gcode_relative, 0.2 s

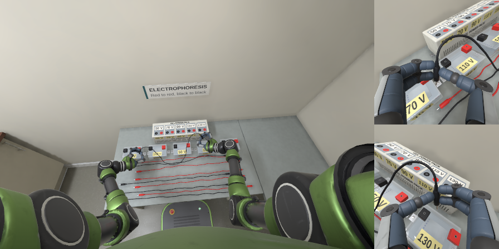R 560 -148 973, 83 39 -39, 52 -80 31, 6, tips 0 -13 128, 12 11 130, -12 11 130. L 499 270 949, 81 -42 -41, -56 -77 -30, 7, tips 0 12 128, 12 -11 130, -12 -12 130. Base. Camera 103 -6 1838, 55 -5 -84, -9 -100 0

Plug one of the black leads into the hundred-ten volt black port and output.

T1 G91 G1 X21.9 Y19.3 Z14.6 A6.1 B-3.7 C-4.4 S0.0
T2 G91 G1 X12.3 Y-12.5 Z10.2 A-6.2 B-3.5 C3.8 S0.0
